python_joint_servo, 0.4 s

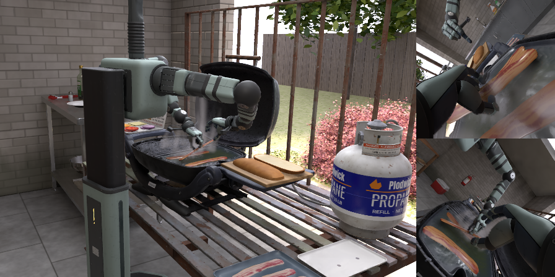R joints 79 84 71 124 14 -36 -128, 334 -159 383, 5 57 -82, 8 81 58, 43, tips 12 11 104, 20 67 105, 5 67 105, -8 33 55. L joints 102 7 12 98 -43 -10 -94, 395 -11 273, -2 -32 -95, 10 94 -32, 20, tips 14 -16 91, 14 -61 92, 6 -37 54, -9 -36 48. Torso joints 821. Base. Camera -898 -1306 772, 71 67 -24, 69 -72 2
right.servo_j([1.387, 1.457, 1.237, 2.159, 0.237, -0.629, -2.231])
right.gripper.move(0.043)
right.move_thumb(0.012, 0.011, 0.104)
right.move_index(0.020, 0.067, 0.105)
right.move_middle(0.005, 0.067, 0.105)
right.move_ring(-0.008, 0.033, 0.055)
left.servo_j([1.776, 0.115, 0.207, 1.715, -0.745, -0.180, -1.641])
left.gripper.move(0.020)
left.move_thumb(0.014, -0.016, 0.091)
left.move_index(0.014, -0.061, 0.092)
left.move_middle(0.006, -0.037, 0.054)
left.move_ring(-0.009, -0.036, 0.048)
torso.move(0.821)
base.move(0.000, 0.000, 0.000)

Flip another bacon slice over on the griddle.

right.servo_j([1.365, 1.386, 1.219, 2.168, 0.185, -0.551, -2.217])
right.move_middle(0.005, 0.068, 0.105)
right.move_ring(-0.008, 0.034, 0.055)
left.servo_j([1.593, 0.268, 0.267, 1.577, -0.982, -0.348, -1.682])
left.gripper.move(0.005)
left.move_thumb(0.014, -0.021, 0.090)
left.move_index(0.014, -0.056, 0.091)
left.move_ring(-0.009, -0.035, 0.049)
